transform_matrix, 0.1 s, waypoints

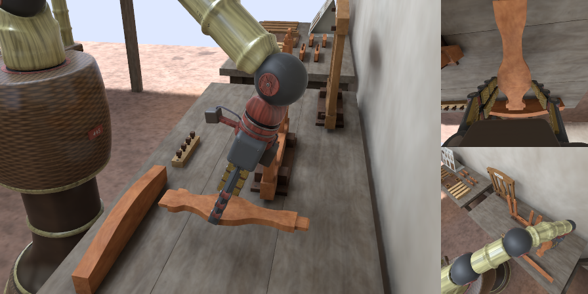R 697 -223 99, -37 0 -93, 9 -100 -3, 81. Base. Camera 942 -796 553, -35 81 -47, 92 39 -2
matrix: 0.926 0.090 -0.366 0.697 0.095 -0.995 -0.003 -0.223 -0.365 -0.032 -0.931 0.099; gripper: 0.081
base: 0.000 0.000 0.000

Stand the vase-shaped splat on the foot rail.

matrix: 0.925 0.080 -0.372 0.677 0.089 -0.996 0.005 -0.207 -0.370 -0.038 -0.928 0.144; gripper: 0.072
base: 0.000 -0.001 0.000
